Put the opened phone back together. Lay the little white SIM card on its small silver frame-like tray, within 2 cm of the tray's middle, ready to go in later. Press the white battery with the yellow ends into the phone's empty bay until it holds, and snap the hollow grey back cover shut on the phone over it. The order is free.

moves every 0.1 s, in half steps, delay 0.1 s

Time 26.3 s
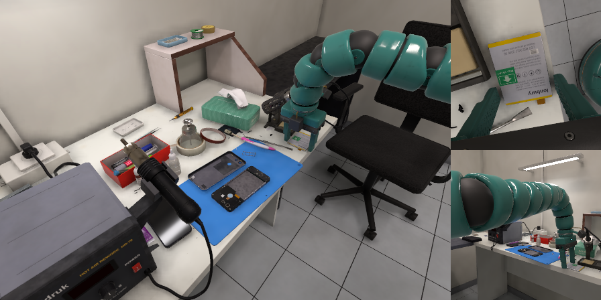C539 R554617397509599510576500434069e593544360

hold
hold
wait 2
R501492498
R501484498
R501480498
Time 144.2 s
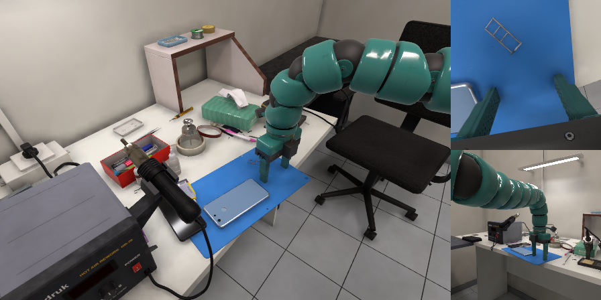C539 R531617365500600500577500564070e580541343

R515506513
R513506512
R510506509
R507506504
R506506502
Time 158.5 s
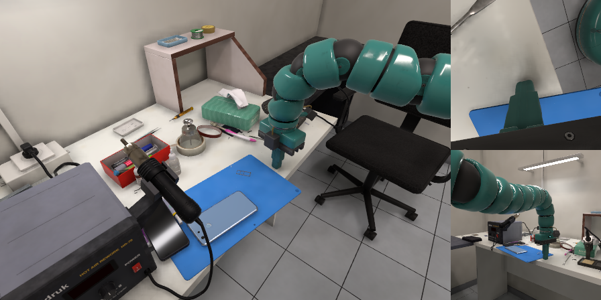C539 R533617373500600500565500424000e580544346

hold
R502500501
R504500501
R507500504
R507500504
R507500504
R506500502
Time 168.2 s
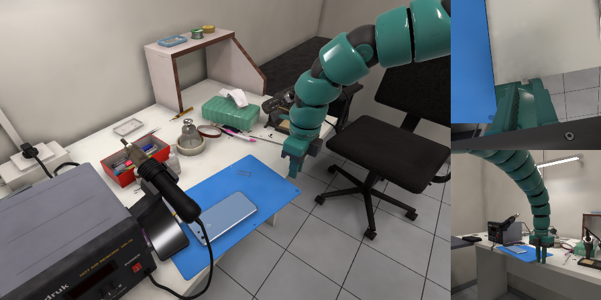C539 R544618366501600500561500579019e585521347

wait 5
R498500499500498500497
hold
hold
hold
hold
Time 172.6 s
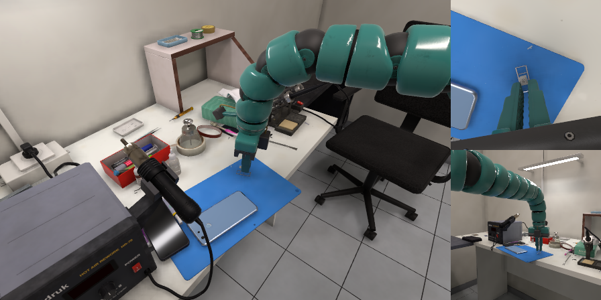C539 R512613366494600502528500596008e563533341

R501510498501500502500
R500504500
hold
hold
hold
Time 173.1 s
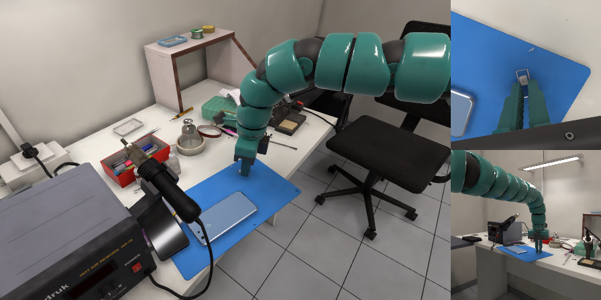C539 R511616366493600502528500596008e563535340

hold
hold
hold
R502498499
hold
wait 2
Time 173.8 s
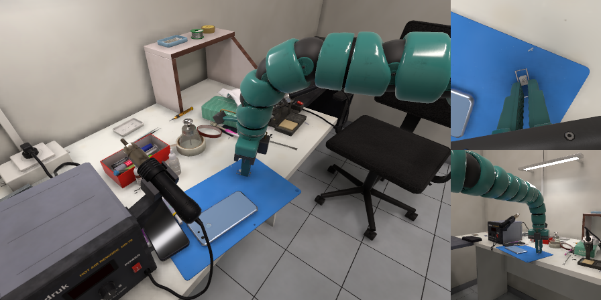C539 R511616366493600503528499596008e563535341

hold
R501500496
hold
hold
hold
R501498498500500500508
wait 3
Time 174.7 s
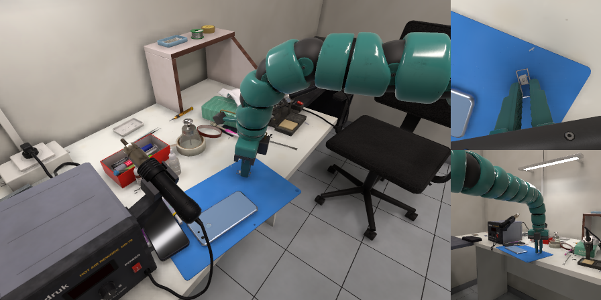C539 R511616365493600502528500596016e563535340

hold
hold
R502496499
R502492499500500500514
R507484498
R512476495
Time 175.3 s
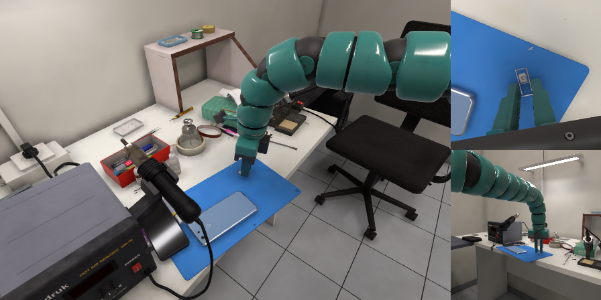C539 R512615366493600502528500596016e564535341

R516476496
R514480496
R510490494
R505496495
hold
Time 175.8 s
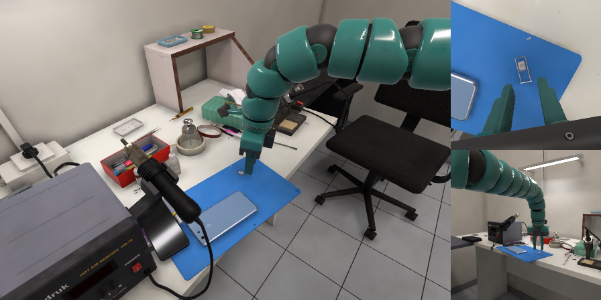C539 R514611365493600503528499596030e568531342

hold
R503498497500504500540
R507496491501508498500
R513496485499520498500
R517498476497532497500
R525504470497544495500
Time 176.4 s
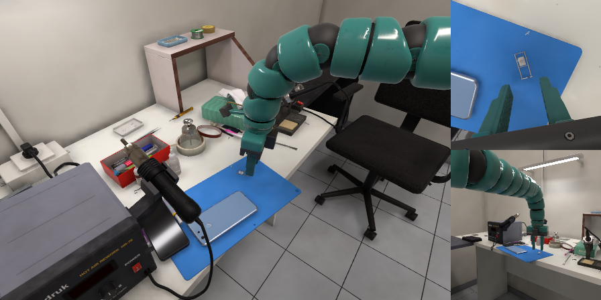C539 R516610363495600503535499594047e569531342

R529506464497550495500
R529508464495550495500
R526506468495546496500
R517504476497532497500
R512502487499520498500
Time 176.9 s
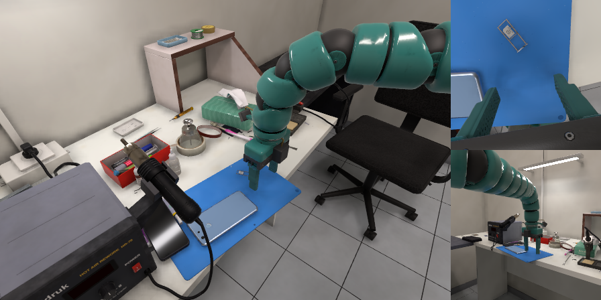C539 R522612355499600501571500571070e574532339

hold
R501498496500504500500
R501498498
hold
hold
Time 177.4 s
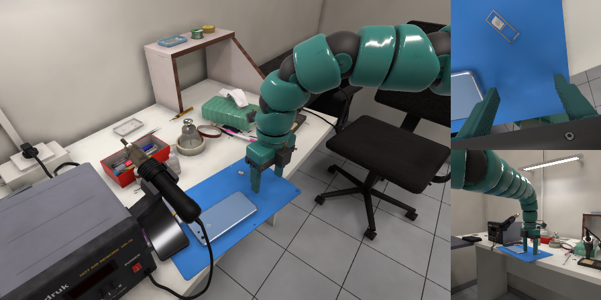C539 R524612353500600500577500563070e575532338

R501506498
R501512498
R499516498
R498516499
R498514499
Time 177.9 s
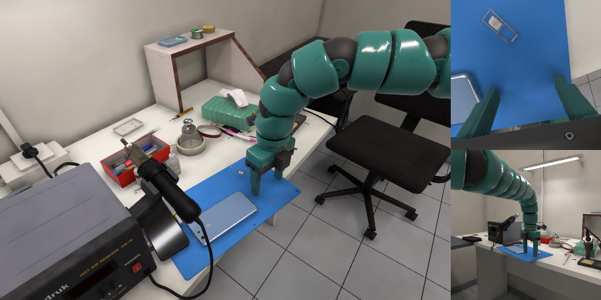C539 R524615353500600500577500564070e574534338

R500512500
R501506504500498500500
R499506510500496500500
R498506516501496498500
R499506518501496498500
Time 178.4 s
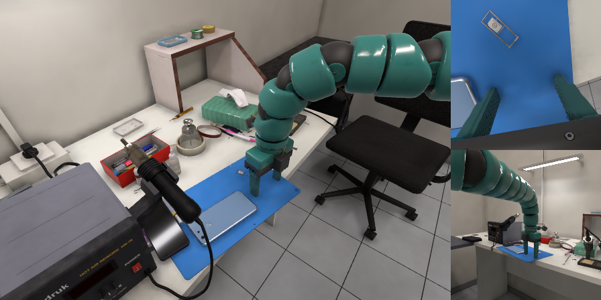C539 R523617354500600500576500565070e574535339

R498506520502496501500
R496506520502496501500
R498506520502496501500
R498506520
R498506520502496501500
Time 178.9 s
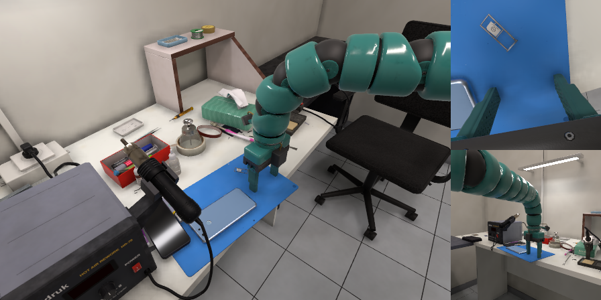C539 R523617358500600500573500568070e572535341

R498506522
R498506520501496498500
R498506520501496498500
R499506518502498501500
R500506515502498501500
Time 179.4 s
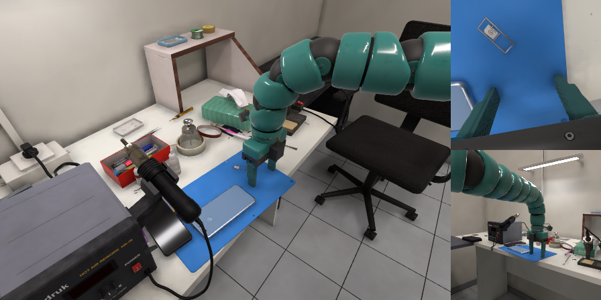C539 R522617363501600499570500571069e570536342

hold
hold
hold
R501502504
R501498502
R501492496
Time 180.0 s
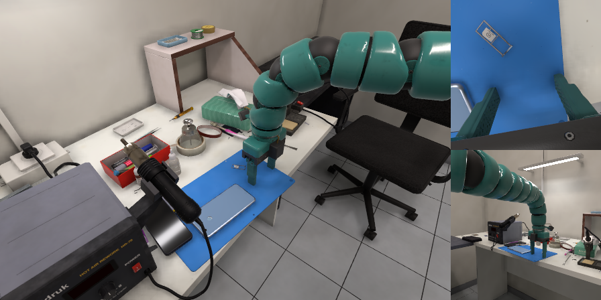C539 R522617364500600500570500572070e570536343

R502488484
R503490474502502501500
R507496469500504500500
R506502473
R504506480
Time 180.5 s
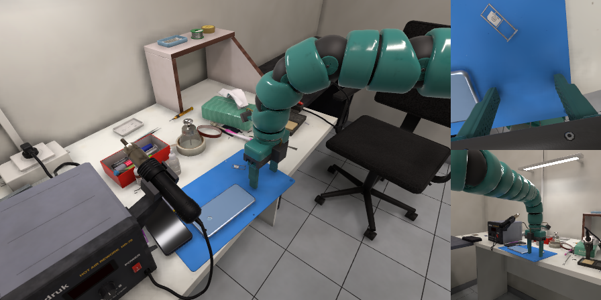C539 R523615359500600500571500571070e572534341

R499510489
R501510498
R501508504
R500510508500498500500
R500510515
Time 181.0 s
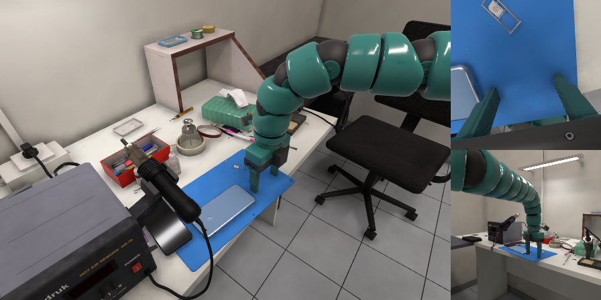C539 R523617358500600500571500571070e572535340

R498510520502496501500
R498510522
R500510523500498500500
R500510523501496498500
R500510523
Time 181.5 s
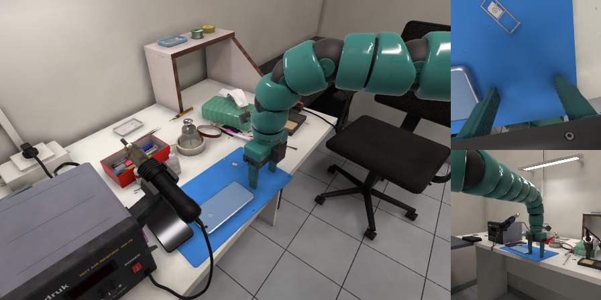C539 R522617361500600499569500573069e571536342

R500510523502498501500
R500510523502498501500
R501510519502496501500
R500510523502496501500
R500510521
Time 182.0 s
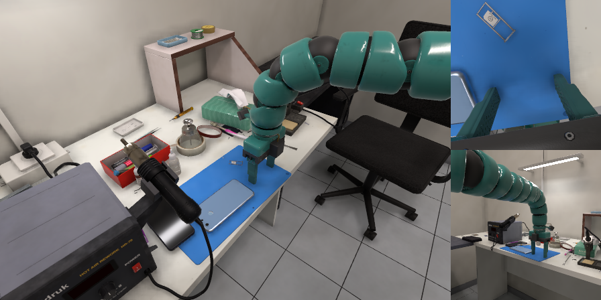C539 R522617366500600500566500575070e570536344

R500510521500498500500
R502510521500498500500
R500510521502496501500
R500510516
R501510513
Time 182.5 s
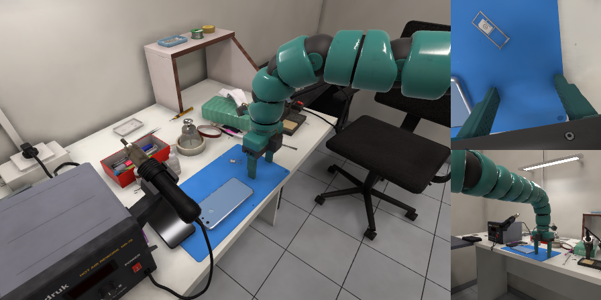C539 R522617370500600500564500577070e568536345

hold
hold
hold
hold
R499506504
R498502501
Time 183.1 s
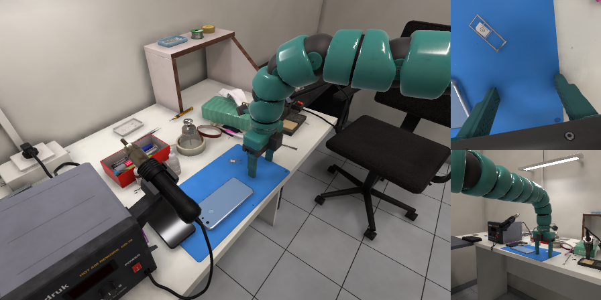C539 R522617371500600500564500577070e568536346

R497498497
R494492490
R493490479500504500500
R493492473500506500500
R493500473
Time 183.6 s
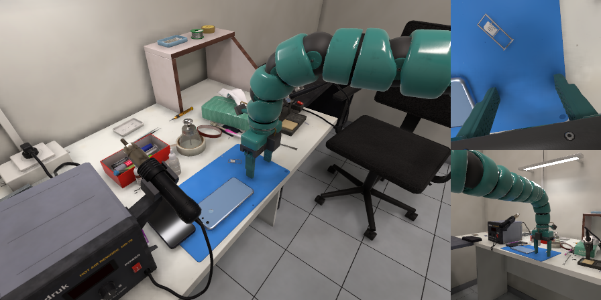C539 R520615368500600500566500575070e568536344

R495504480500502500500
R499508487
R502510494
R504508501
R507508506
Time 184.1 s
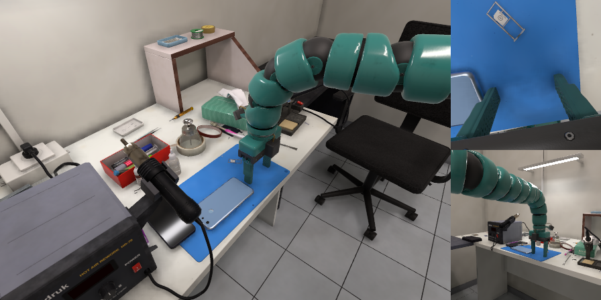C539 R520617365500600500566500575070e568537342

R511508512
R514508516
R516508517
R516508517
R516508517
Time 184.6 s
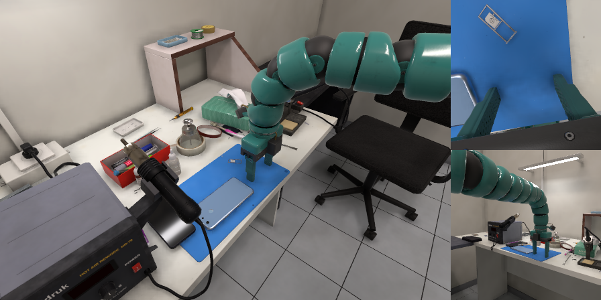C539 R521617368500600500566500575071e569537344

R510508515
R504508516501498498500
R498508514500496500500
R491508510502496501500
R489508509502494501500
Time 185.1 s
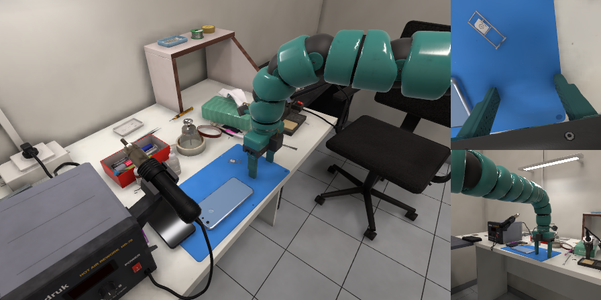C539 R522617370501600499565500576070e568536345

R488508507
R491508504
R493508502502498501500
hold
hold
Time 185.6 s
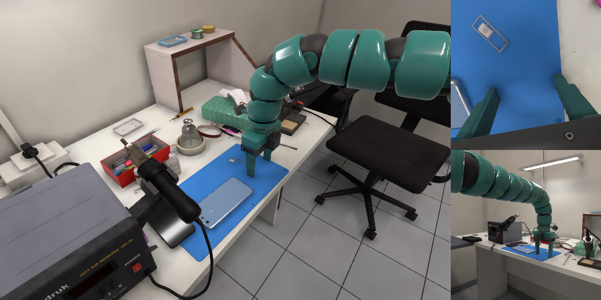C539 R521617371501600500563500578070e566536345

R496504501
R496498501
R496488499
R497476495501496502460
R498470485502488507460
R498474477504482509460
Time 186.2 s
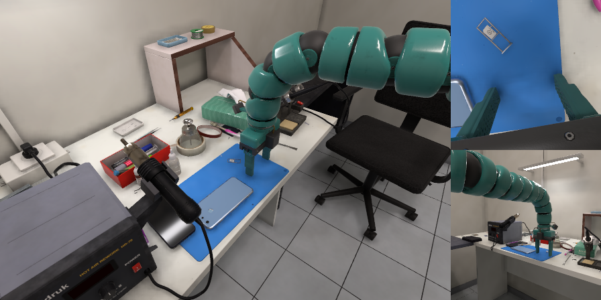C539 R520615371500600500562500579070e567534345

R498484464505472512460e542516485
R495488453506464516460e552530471
R491488452505466518470e546530469
R495492467503476513500e533518480
R497496481500486508500
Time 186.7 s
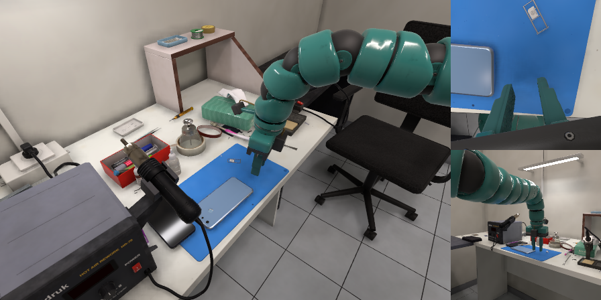C539 R519610362487599504540502592027e578538340

R497498487500490506500
R497496487501490504500
R498496485501490504500
R498496485501490504500
R490492483502488507500e504516485
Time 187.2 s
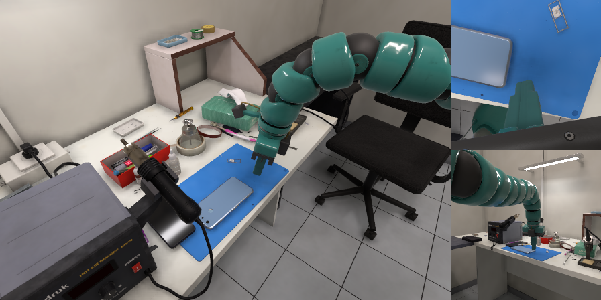C539 R518609358481598503528503596000e582538338

R481488480504486507500e494538461
R488492484504488507500e492552448
R506504485501490504500e493556442
R508504473502482509500e495552430
R497500460503472513500e491546421
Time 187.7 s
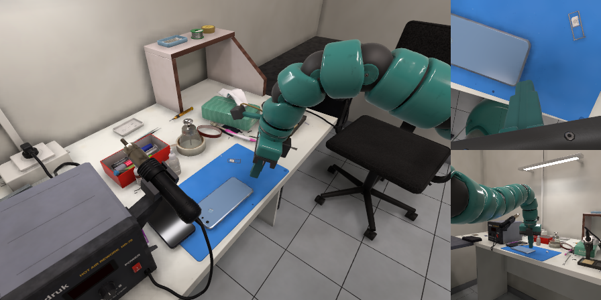C539 R516607354475597502518502598000e581547328

R485498450503464518500e490538426
R472502444500458521500e493534452
R464506442496456522500e495534480
R458506444493458523500e496530505
R452504443492458523500e495526526
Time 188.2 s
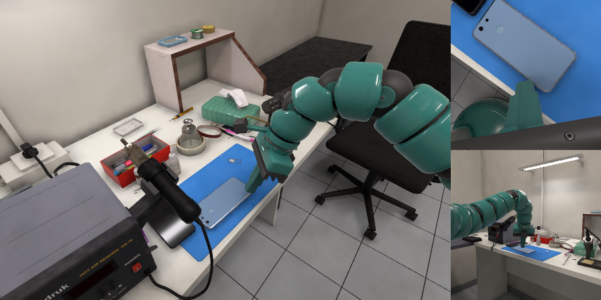C539 R511607342460591491485503599000e580557314

R452504443492456523500e499518539
R451504445492456523500
R454504443489458524500
R461504447490460522500
R466504451490464520500
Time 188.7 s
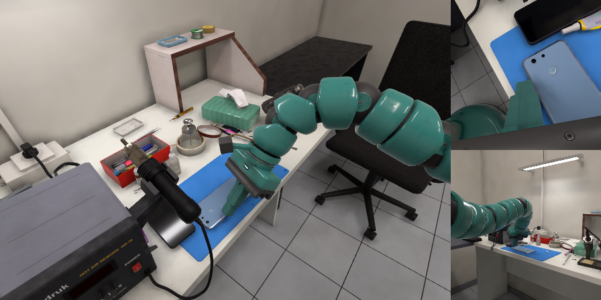C539 R498609327451580466447503585000e580559326

R472502461491470516500
R478498473494480513500
R488498484496490507500
R494496492499496504500
hold
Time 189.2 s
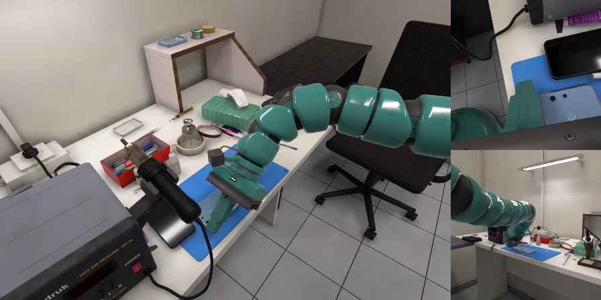C539 R491610318451571449428500570000e575557334

hold
hold
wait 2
R499500496
R496502491
R493504488
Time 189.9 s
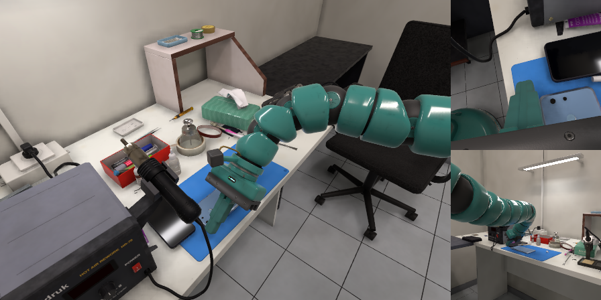C539 R490610318451571449428500569000e575557334

R493502490
R494502492
R494502490
R493504488
R493504488
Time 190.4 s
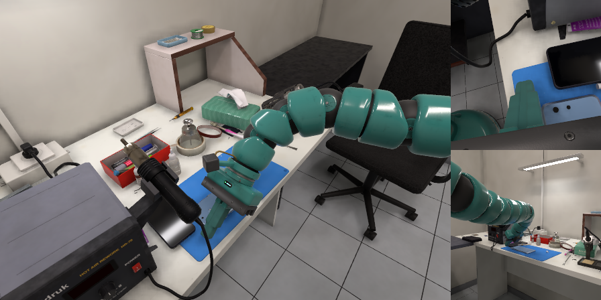C539 R488611315451571449428500569000e573556333

R494502490
R494502492
R494502490
R493502490
R493500490
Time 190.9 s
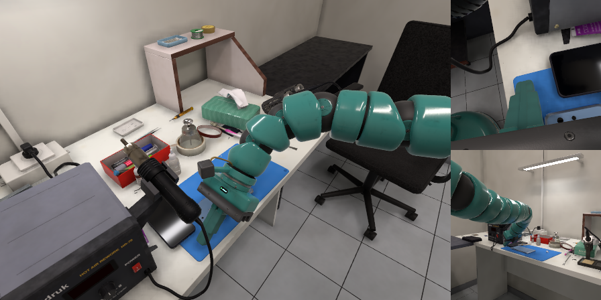C539 R487612313451571449428500569000e571556332

R494500492
R494500490
R493500490
R493500490
R492500492
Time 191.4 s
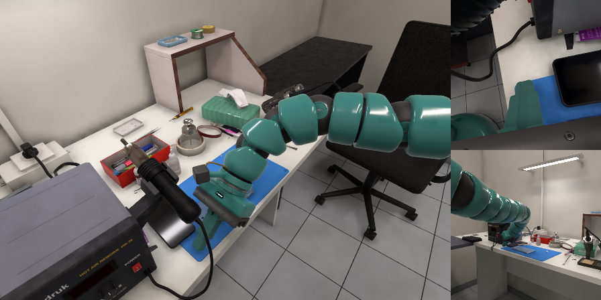C539 R485613311451571449428500569000e569556331

R493500490
R493500488
R494502490
R494502490
R494502490
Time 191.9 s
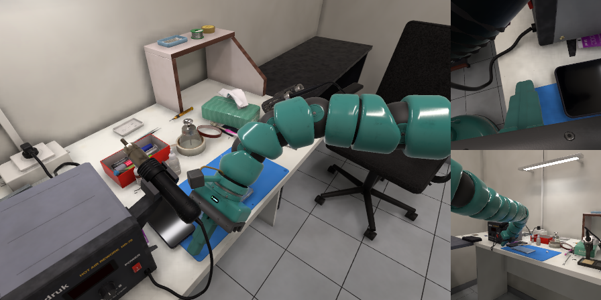C539 R482613308451571449428500569000e567555329

R494502490
R494504490
R496506491
R500508494
R502506499
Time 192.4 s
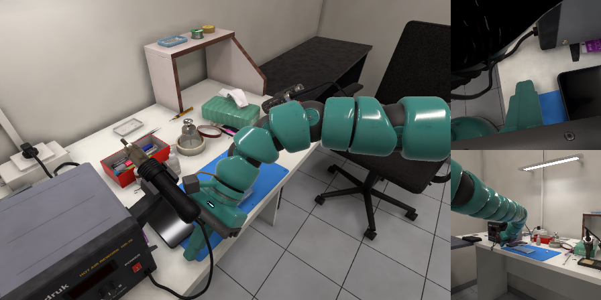C539 R481614307451571449428500569000e565555328

R502504499
hold
R501500498
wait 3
R501500498
hold
R504500501
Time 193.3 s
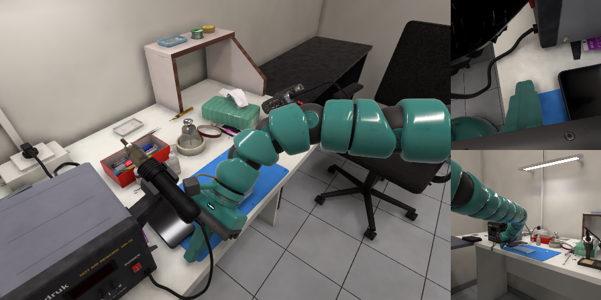C539 R481615306451571449428500569000e565556328

R507500506
R509500507
R510500509
R511502512
R511502513
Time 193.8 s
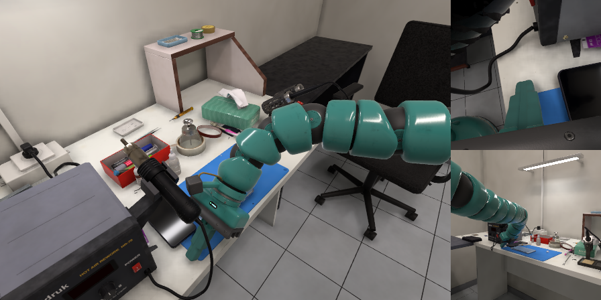C539 R482615307451571449428500569000e566557328

R509502513
R509502513
R509502513
R510502515
R509502513
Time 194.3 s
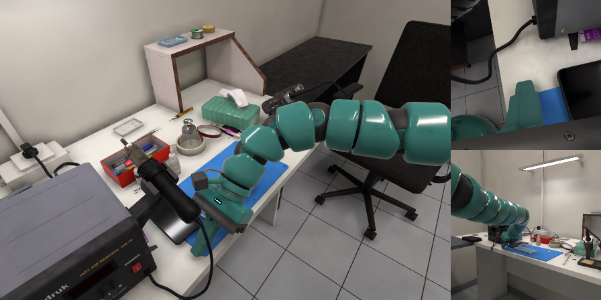C539 R484615309451570449428500569000e568558330

R506502510
hold
hold
R504502507
R506502508e502494507
R507504510e504494507
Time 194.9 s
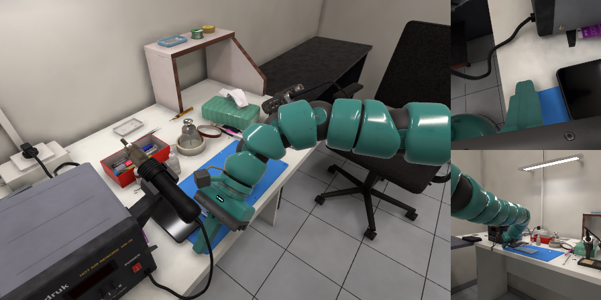C539 R485615311451570449428500569000e569558330

R507504510
R506504510
R504504509
hold
hold
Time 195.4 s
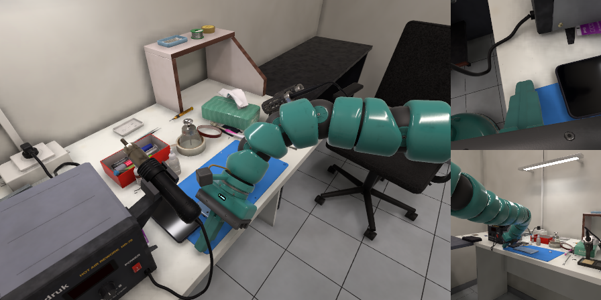C539 R486615311451570449428500569000e570558331

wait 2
R503502505
R503496505
R502492507
R506486510
R511482512502500501540
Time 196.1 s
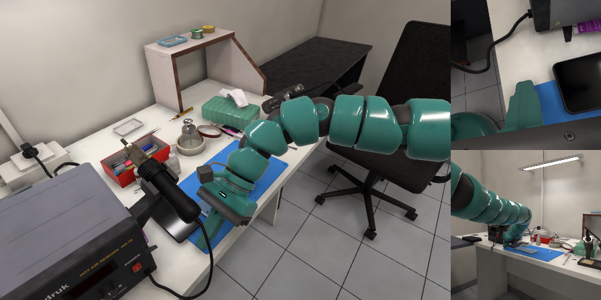C539 R487614313451571449428500569000e571557332

R521480521
R529478529
R535476539
R534472541
R522484527e512512508
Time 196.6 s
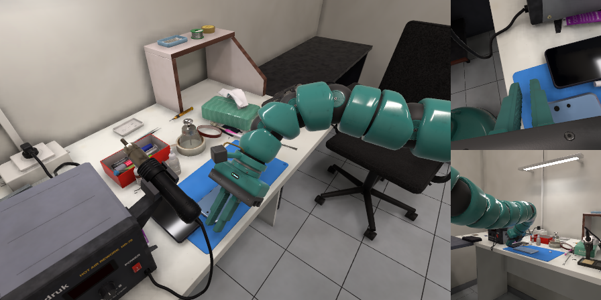C539 R493608321451571450428499570023e576558334

Re498522493
Re491524489
Re492520492
R501500496
Re493516496
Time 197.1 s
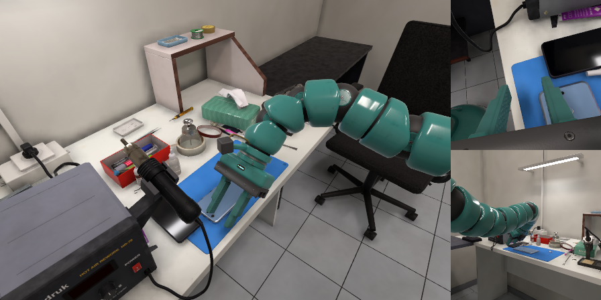C539 R495607323451571450428499569040e577563333

hold
Re494512498
hold
R501500498500500500500e498510501
R501498498e498512501
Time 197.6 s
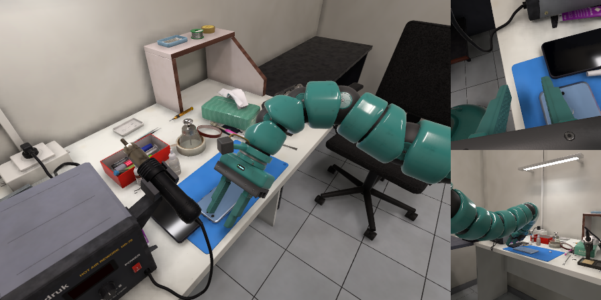C539 R495607323451571450428499569040e576566332

hold
hold
R501502496
hold
hold
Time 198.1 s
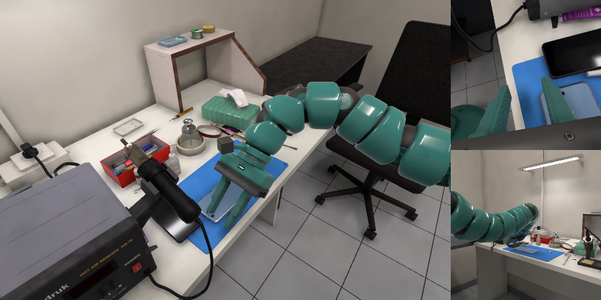C539 R495607323451571449428500569040e576568332

hold
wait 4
Re501488502
hold
R500492500
R500494500500500500540
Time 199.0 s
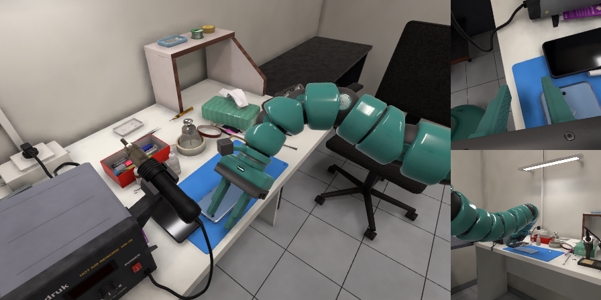C539 R495607323451571449428500569040e576567332

R514492510501504498540e513486504
R534478528502512494540
R552466537505522489540
R559468535507532483540
R561470528507540477530
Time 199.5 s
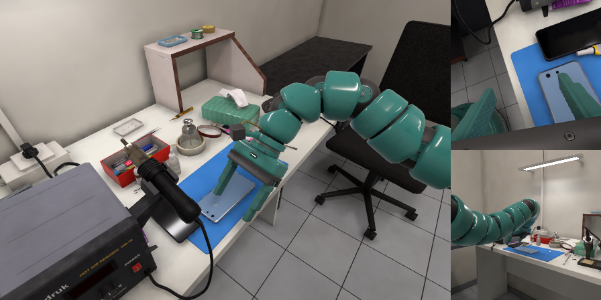C539 R503602329449575457437502578090e580566330

R564470524508544473500e531518500
R567470521508546473500e559508556
R578462524511552468500e589464590
R596448521515562463500e614400590
R611432519518570457500
